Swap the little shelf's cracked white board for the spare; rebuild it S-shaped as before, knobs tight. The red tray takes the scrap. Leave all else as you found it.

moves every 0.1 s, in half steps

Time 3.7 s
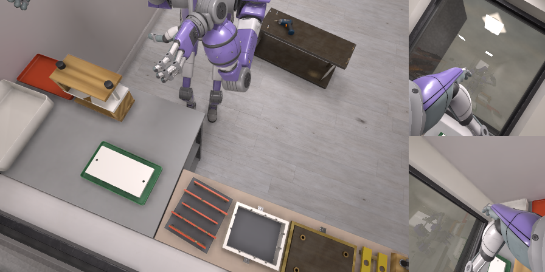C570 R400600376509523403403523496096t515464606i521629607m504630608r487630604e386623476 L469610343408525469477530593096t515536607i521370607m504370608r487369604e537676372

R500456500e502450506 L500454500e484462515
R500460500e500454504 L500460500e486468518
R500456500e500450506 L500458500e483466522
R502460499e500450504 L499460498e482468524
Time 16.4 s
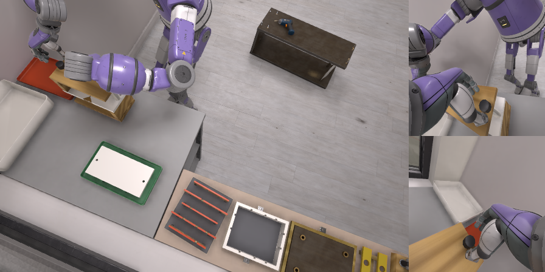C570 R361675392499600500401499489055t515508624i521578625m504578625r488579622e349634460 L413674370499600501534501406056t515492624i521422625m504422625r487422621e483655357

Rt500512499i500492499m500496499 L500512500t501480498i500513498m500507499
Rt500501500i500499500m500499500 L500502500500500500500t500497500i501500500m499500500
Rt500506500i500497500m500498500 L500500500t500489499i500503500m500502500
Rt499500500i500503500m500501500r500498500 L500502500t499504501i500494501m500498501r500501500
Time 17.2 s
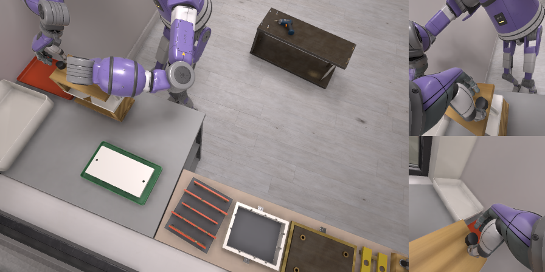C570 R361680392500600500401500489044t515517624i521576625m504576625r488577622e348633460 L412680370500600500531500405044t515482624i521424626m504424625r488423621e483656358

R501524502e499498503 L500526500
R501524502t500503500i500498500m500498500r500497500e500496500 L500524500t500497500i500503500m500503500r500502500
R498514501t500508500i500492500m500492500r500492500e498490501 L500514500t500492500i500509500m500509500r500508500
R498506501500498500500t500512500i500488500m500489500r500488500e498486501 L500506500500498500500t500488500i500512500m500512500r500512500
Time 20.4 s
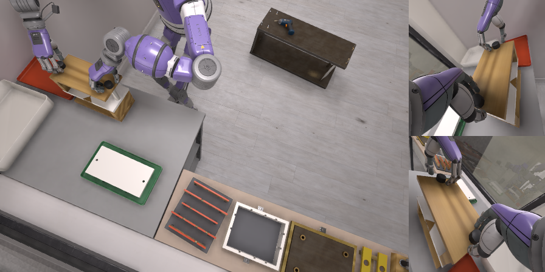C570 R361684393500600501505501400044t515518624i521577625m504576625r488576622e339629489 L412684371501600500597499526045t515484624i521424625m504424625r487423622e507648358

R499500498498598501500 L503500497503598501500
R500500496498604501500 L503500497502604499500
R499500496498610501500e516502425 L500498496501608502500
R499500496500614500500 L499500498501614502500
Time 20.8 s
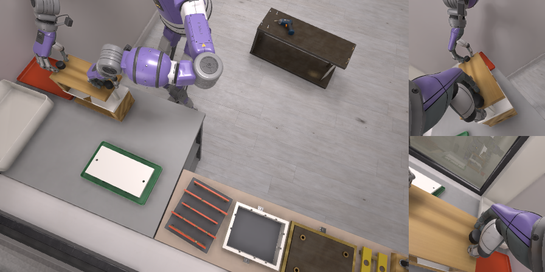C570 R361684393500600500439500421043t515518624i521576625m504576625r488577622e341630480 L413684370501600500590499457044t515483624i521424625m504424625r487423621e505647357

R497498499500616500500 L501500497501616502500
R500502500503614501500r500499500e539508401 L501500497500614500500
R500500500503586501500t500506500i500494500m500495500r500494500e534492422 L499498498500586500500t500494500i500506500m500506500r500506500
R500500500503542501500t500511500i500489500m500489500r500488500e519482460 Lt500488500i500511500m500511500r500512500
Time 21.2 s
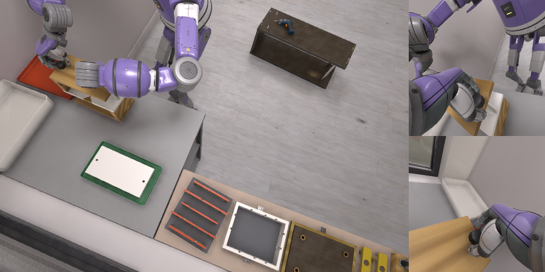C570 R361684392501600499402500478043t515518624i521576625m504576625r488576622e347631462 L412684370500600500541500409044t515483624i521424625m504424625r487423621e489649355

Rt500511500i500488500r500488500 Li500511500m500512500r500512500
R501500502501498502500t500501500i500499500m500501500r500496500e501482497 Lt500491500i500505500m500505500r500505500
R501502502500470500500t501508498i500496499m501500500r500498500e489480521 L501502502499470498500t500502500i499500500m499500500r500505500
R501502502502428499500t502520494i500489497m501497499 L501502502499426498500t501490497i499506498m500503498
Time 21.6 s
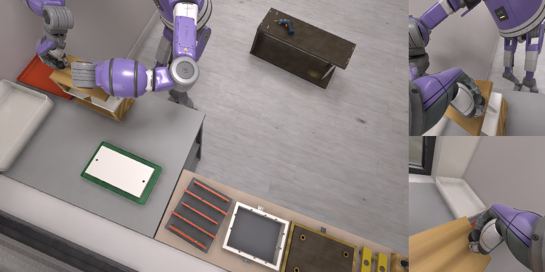C570 R361684392500600500402500482028t515526624i521568625m504569625r488566622e347627462 L412684370500600500538500408026t515474624i521433625m504433626r487435622e489649355

R501500502502396499500t503530489i500483494m500491497r500498500 L501502502500394500500t502478493i499512496m500507497
R499498503500384500500t502528490 L501500502498386501500t503472489i499517494m501510496
R499498503500384500500i499482494m500491497r500497500 L498500501500386500500t503474491
R496498501500388500500r500498500 L496500501501388502500i499518494m501511496r500501500
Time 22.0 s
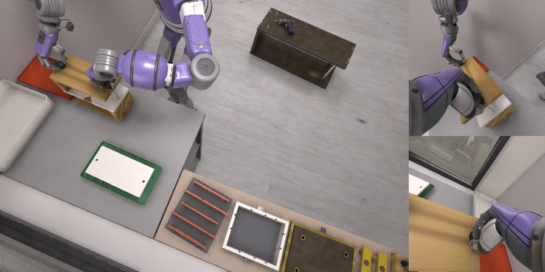C570 R361684393500600501441501419022t516530623i522566625m504567624r488564622e341627480 L412684370501600500591499459022t516470623i521434625m504433625r487438622e505647357

R496498501499394498500 L498498501501394502500t502475491
R496498501499404498500e494492539 L498498501499406503500t502474490i500517495
R498498501499412498500 L497500499500412500500
R497498499497414499500 L497500499500414500500
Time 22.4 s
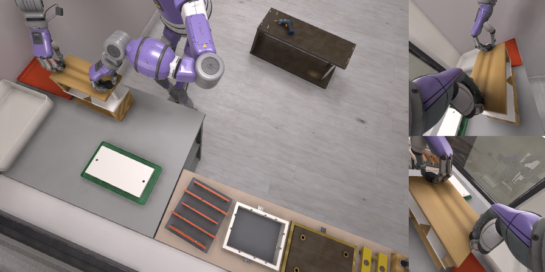C570 R361684393500600501506501400022t516530624i521566625m504567625r488562622e339626488 L412684371500600500596500527022t515470623i522435625m504433625r487439622e507648358

R497498499497414499500 L497500499500414500500
R497498497500412500500e505546470 L497500499500412500500
R497500497500404500500 L497500497500402500500
R497500499499404498500t501519493i499488496m500494498 L497500499500404500500t502482494i499512497m500508498e397518500
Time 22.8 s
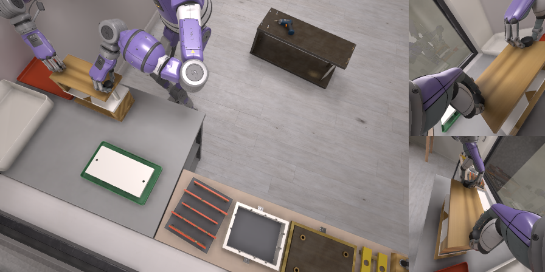C570 R360684393499600500563501422022t516530624i521566625m504567625r488562622e340634483 L412684371500600500562500578022t515471623i522435625m505433625r487439622e493655357

R499498498499434498500t500506498i500497499m500498499 L497500499499436498500t500494498i500503499m500502499e432494497
Rt500499500i500501500m500501500r500501500 L499500498t500501500i500499500m500499500r500499500
Ri500501500m500502500r500502500 Lt501501500i500498500m500499500r500498500
Rt499499500i500502500m500503500r500503500 Lt501501500i500498500m500498500r500497500
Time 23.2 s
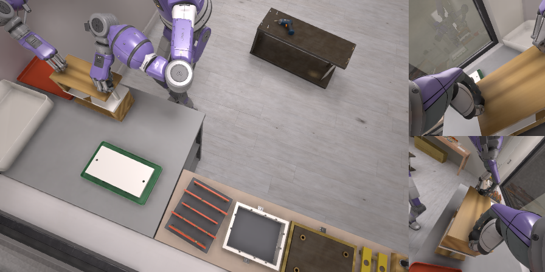C570 R360684393500600500583500444026t517527624i522568625m504568625r488563622e342635477 L411684370500600500538500593026t515473624i522433625m504432625r487438622e484654357

Rt499499500i500503500m500503500r500503500 Lt501501500i500497500m500497500r500497500
Rt499493500i500506500m500506500r500508500 Lt500507500i500494500m500494500r500492500
Rt498490500i500507500m500507500r500512500 Lt500510500i499492500m500493500r500487500
Rt498490500m500505500 Lm500495500
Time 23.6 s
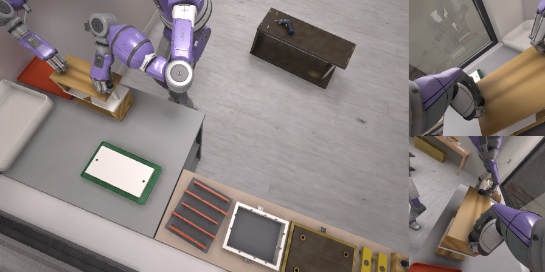C570 R360684393500600500583500444034t516523624i521572625m504572625r488568622e342635477 L411684370500600500538500593034t515476624i522429625m504428625r487433622e484654357

Rt499496500 Lt500504501
R500502500500520500500 L500500500500520500500
R502502499500560500500 L501500502500560500500e565474491
R502500499500592500500 L503500501500590500500
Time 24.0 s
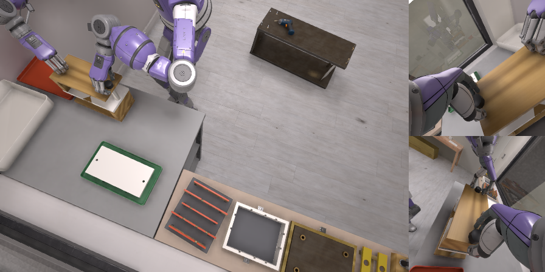C570 R360684392500600500577500436044t515517624i522576625m504576625r488577622e341634481 L411684370501600500546500589044t515483625i521424625m504424625r487423622e489652356

R504498500500600500500 L505498502501598502500
R504498499498592501500 L504498500501594502500
R504500499500590500500e497490519 L504500499501592502500
R501500497500592500500 L502500499501592502500
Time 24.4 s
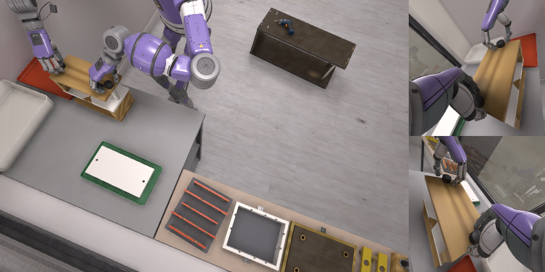C570 R361684393499600501514501401044t515517624i522576625m504576625r488577622e339630489 L412684371501600500594499534044t515482625i521424625m504424625r487423622e506646357

R501500497498596501500 L502498499503594501500
R500498496498600501500 L501498497503600501500
R499498496498604501500 L501500497501602502500
R498500494498612501500e520506419 L501500497501610502500
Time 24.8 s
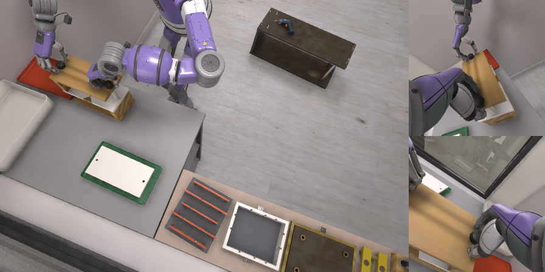C570 R361684392500600500448500415044t515517624i522576625m504576625r488577622e341632482 L412684371500600500594500466044t515482625i521424625m504424625r487423622e507644357

R499500496500614500500 L501500497500612500500
R497500497500614500500e538508399 L501500497500614500500
R497502499503610501500t500503500i499498500m500498500r500497500e540492405 L499500498500610500500t500495500i500503500m500503500r500503500
R498500501503570501500t500509500i499492500m500492500r500491500e530478434 L499498498500572500500t500490500i500508500m500509500r500508500
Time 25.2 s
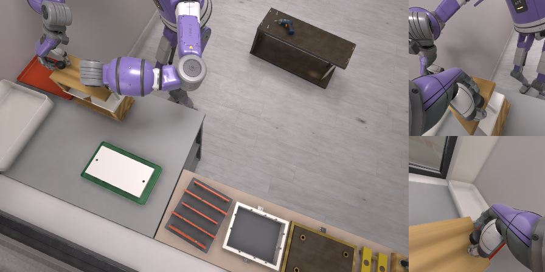C570 R361684392501600499403500477043t515518624i521576625m504576625r488576622e347632463 L413684370500600500543500410043t515482625i521425625m504424625r487424622e491647355

Rt500512500i500489500m500489500r500488500e513476473 Lt500487500i500512500m500512500r500512500
Rt500511500i500489500m500489500r500489500 L503502501t500497500i500501500m500501500r500506500
R503500501500490500500t500503500i500499500m501500500r500496500e497482503 L501500502500490500500t500492498i500504499m500501499r500505500
R502502499500454500500t500509498i500497499m500500499r500499500e483478533 L501502502500452500500t501486495i499506498m500503498
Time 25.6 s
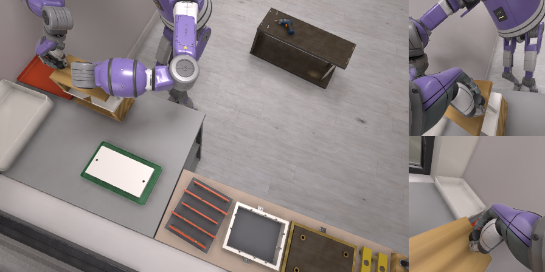C570 R361684392500600500401500486025t515527625i521567626m504567625r488564622e348628461 L412684370500600500534500406028t515474625i521431625m504431625r487433622e489647355

R503502501500414500500t501516495i500493497m500498498 L501502502499412498500t502480493i499511497m500506498
R501498504500390500500t501516494i500491497m500495498 L501500504499390498500t502485496i499508498m500504499e592482509
R500498504500384500500t501517494i499490497m500492498r500498500 L498500505500386500500t502485496i500509498m500505499
R500498504500386500500t500516495 L497500503499388503500i500510497
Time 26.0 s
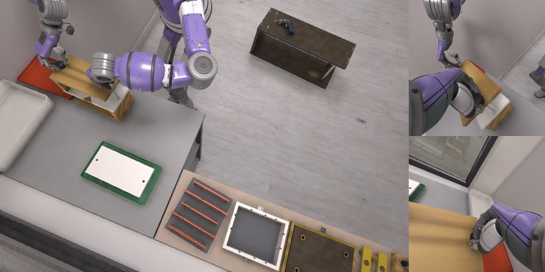C570 R362684392500600501432500427022t516530623i521566625m504568625r487564622e342626476 L413684370501600500586499449024t515470624i521433625m504432625r487435622e504644356

R500498504500392500500 L497500503499394503500t502483494i500511497m500506498r500502500
R497498503499402498500m501493498 L496500501501402502500t502482494m500506498e514512508
R497500503499408498500 L496500501503408501500
R496498501499414498500 L496500500500414500500
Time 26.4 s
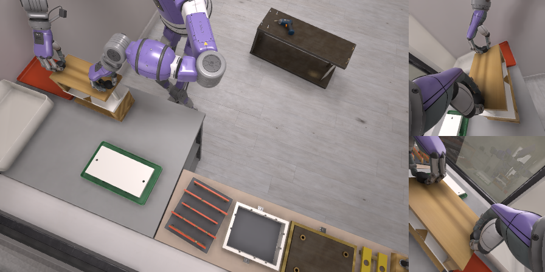C570 R362684393500600501495501400022t516530623i521566625m504568625r488563622e339626488 L412684371500600500599500516023t514470624i522433625m504432625r487437622e509646358

R496498501499414498500 L496500500500414500500
R496498500499414498500 L496500500500412500500
R496498500500412500500e508550467 L497500497500410500500e420522493
R496500500500398500500 L497500497499398498500
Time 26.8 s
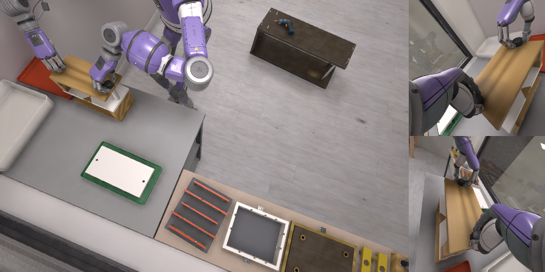C570 R361684393499600500553501415022t516529624i521566625m504567625r488563622e340631486 L412684371499600500572500570023t514470624i522434625m504432625r487437622e498651357

R496500500499408498500t499509498i500495499m500496499 L497500497499410498500t502490498i499506499m500503499e400510496
R497498499499446498500t500501500i500499500m500499500 L497500499499448498500t500499500i500501500m500501500
Rt500499500i500501500m500501500r500501500 Lt500501500i500499500m500499500r500499500e478482494
R500500500503502501500t500499500i500502500m500502500r500502500 Lt500501500i500498500m500498500r500498500
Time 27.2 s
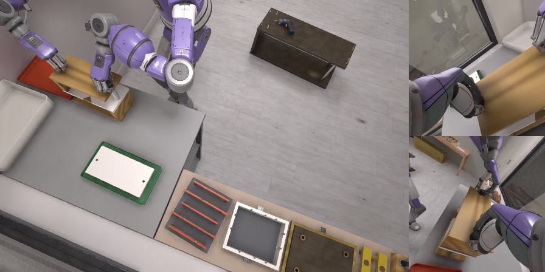C570 R361684393500600499583499444025t517528624i521567625m504568625r487563622e342636478 L411684370499600500538500592026t514473624i522433625m504432625r487437622e485651356

R499500498501522502500t499499500i500502500m500503500r500503500 L502500499499522498500t501501500i500497500m500497500r500497500e523476493
R501502497501562502500t499498500i500503500m500503500r500504500 L502502499501562497500t501502500i500497500m500497500r500496500
R502500499500592500500t498491500i500507500m500507500r500511500 L504500500502590499500t501509500i500493500m500493500r500489500
R504498500500598500500t498491500i500508500m500505500r500511500 L504500500500598500500t500510500m500495500r500489500
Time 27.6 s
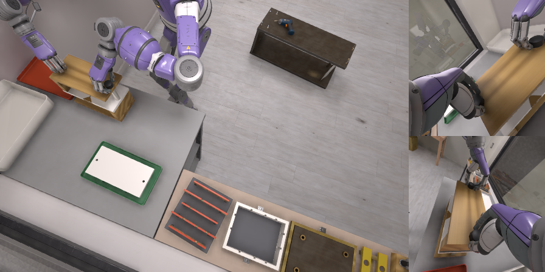C570 R361684393499600501557501418032t516525624i521570625m504572625r487568622e340634485 L411684371501600500567499574033t515476624i522429625m504428625r487432622e495646355

R504498499498592501500t499493500i500505500e493468537 L504498500501594502500
R504500499499590498500e498492516 L502500499501592502500t500503500
R501500497499594498500m500501500e502526499 L501500497501596502500
R500502496500598500500 L502500499500596500500t500499500
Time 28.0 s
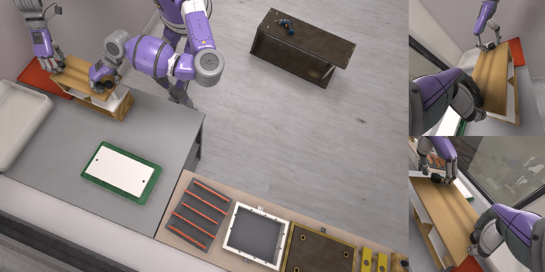C570 R362684393500600501496501400043t515518624i521576625m504575625r487577622e340633489 L412684371501600500599499516044t515483624i522425625m504424625r487423622e509642357

R498498494498600501500 L503498497501596502500
R498498494498602501500 L503498497503600501500
R499500496501606502500 L500498496501606502500
R499502496501610502500e527500405 L499500498500610500500
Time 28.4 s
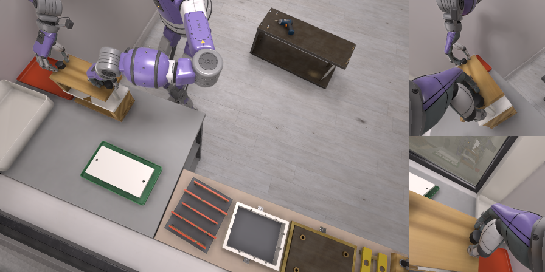C570 R361684392501600500432500427043t515518624i521576625m504576625r487577622e342637478 L413684370500600500586500448044t515483624i522425625m504424625r487423622e505642356

R497502497501614502500e536492400 L499500498500614500500
R497500497501608502500t500503500i500498500m500497500r500496500e538472406 L499498498500608500500t500497500i499502500m500502500r500503500
R500500500503570501500t500508500i500493500m500492500r500491500e527466438 L499500498500570500500t500492500i499507500m500508500r500509500
R498498501t500512500i500489500m500488500r500487500 Lt500488500i500511500m500512500r500512500
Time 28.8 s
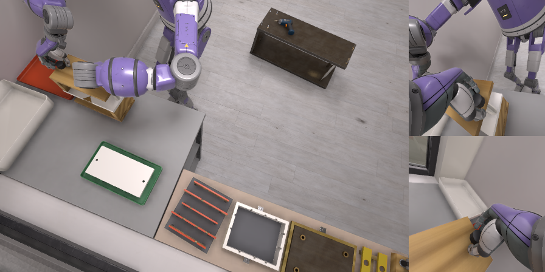C570 R361684391500600499401500486038t515520624i521574625m504573625r487573622e348633461 L412684370500600500534500406039t515480624i521427625m504427625r487426622e489644354

Rt500511500i500489500m500489500r500494500e503480492 L503500501t500489500i500511500m500511500r500511500
R501500502500490500500t500502500i500499500m500499500r500496499 L503500501500490500500t500497500i500501500m501500500r500504500
R503500501500452500500t500507498i500499499m501499499e482478535 L502502499500452500500t501492498i500502499m501500499
R503502501502412499500t501515495i500495498m501497498r500498500 L500502500499412498500t502484495i500506498m501502498
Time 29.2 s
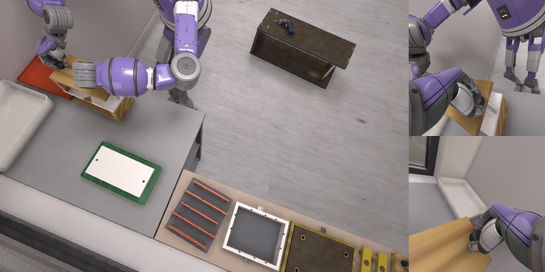C570 R361684392500600500403500477026t516527624i521567625m504568626r487565621e347629463 L413684370500600500543500410026t515473624i521432625m504432625r487435622e492644354

R501500504502388499500t501517495i500492498m501495498 L501500502499388498500t502484495i499508498m500505498
R501500504500386500500t501517495i500490498m500492498 L499500503500386500500t502484495i499512497m500509498r500501500
R500498504499390498500t500516495m500492497r500498500 L497500503499390503500r500503500
R499500503499398498500r500498500 L497500503499398503500
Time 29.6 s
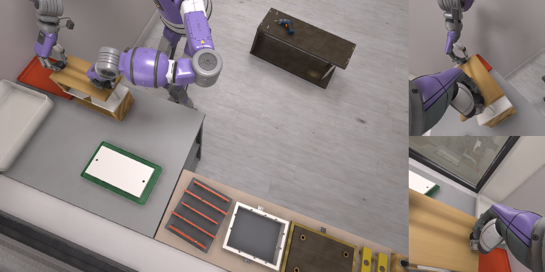C570 R361684392500600501447501415023t516529624i522566625m504567626r487564622e341628481 L412684370501600500594499466023t516470624i521433625m504433625r487436622e507641356

R499500503499404498500t500516495i499490497m501492497 L498500501501404502500t501484495e516508507
R499500503499406498500 L498500501501408502500
R499500503499410498500 L497500499500410500500
R498500501499412498500 L497500499500412500500
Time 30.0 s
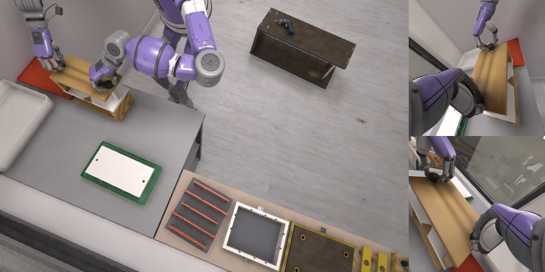C570 R361684393500600501510501401022t516529624i521566625m504567625r487562622e339628489 L412684371500600500595500530023t516471624i521434625m504433625r487438622e507644357

R498500501500414500500 L497500499500414500500
R496500501500408500500e508544465 L497500499500408500500e419524491
R496500501500398500500 L497500497500398500500
R498500501499408498500t500509498i500495499m500496499 L497500497500408500500t500491498i500506499m500504499e403510495
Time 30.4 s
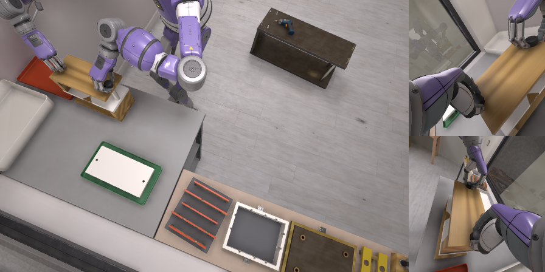C570 R361684393500600500568500427022t516529624i521566625m504567625r487562622e341635482 L411684371500600500558500582023t516471624i521434625m504433625r487438622e492649356

R499500498500448500500t500501500i500499500m500499500 L499500498500450500500t500499500i500501500m500501500
Rt500499500i500501500m500501500r500501500 Lt501500500i500499500m500499500r500499500
R500500500501500502500t500499500i500502500m500502500r500502500 Lt501501500i500497500m500498500r500498500
Rt499499500i500503500m500503500r500503500 Lt501501500i500497500m500497500r500497500
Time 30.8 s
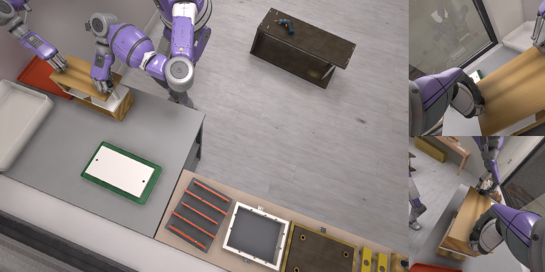C570 R361684393500600500583500444026t516526624i521567625m504568625r487563622e342636477 L411684370499600500538500592027t516473624i521433625m504432626r487437622e485649355

Rt499498500i500503500m500503500r500504500 Lt500502500i500497500m500497500r500496500
Rt499492500i500507500m500507500r500511500 Lt500509500i500492500m500493500r500489500
Rt499492500r500512500 Li500494500r500488500
Ri500505500
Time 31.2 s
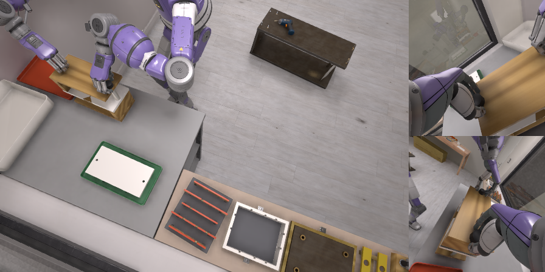C570 R361684393500600500582500443038t515521624i522573625m504574625r487573622e342636477 L411684370500600500538500592040t516480624i521426625m504426626r487427622e485649355

hold
R500500500500522500500 L500500500500522500500i500499500
R502500499500564500500i499501500 L501500502500564500500t499500500
R504500499500592500500 L503500501500592500500
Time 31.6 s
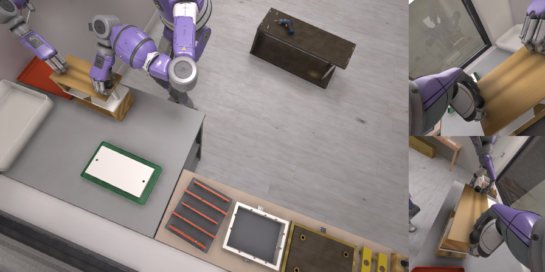C570 R360684393500600501570501429043t515518624i521575625m504576625r487577622e341636481 L411684370500600500555500584044t515483624i521424625m504424626r487423622e491648355

R504498499498598501500 L505498502500598500500
R504498499498592501500 L504498500500592500500e578468508
R502500499500590500500 L502500499501592502500
R501502497499594498500 L501500497501594502500e543468507
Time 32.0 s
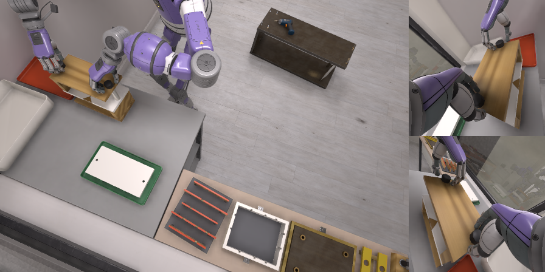C570 R361684393499600501512501401043t515518624i521576625m504576625r487577622e340632489 L412684371501600500595499532044t515482624i521424625m504424626r487423622e507642356

R500500496498598501500 L504500499503596501500
R500498494498600501500 L501498497503598501500
R500500494498602501500 L501500497503600501500
R498500494500606500500 L501500497501606502500
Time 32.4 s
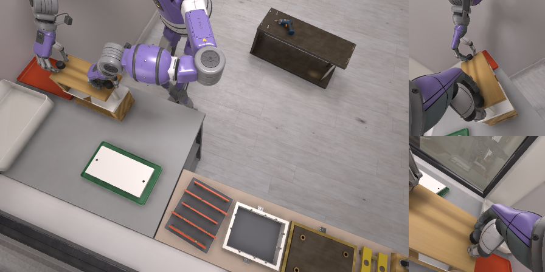C570 R361684392500600500453500412043t515518624i521576625m504576625r487577622e341633481 L412684370501600500596500472044t515482624i521424625m504424626r487423622e507640356

R497500497500612500500 L501500497500612500500
R497500499501614502500e538510399 L499498498500614500500
R499502498501604502500t500503500i500498500m500496500r500496500e539488407 L499498498500604500500t500497500i500503500m500504500r500504500
R499500498503564501500t500509500i500492500m500491500r500491500e526476440 L500500500500566500500t500491500i500509500m500510500r500509500
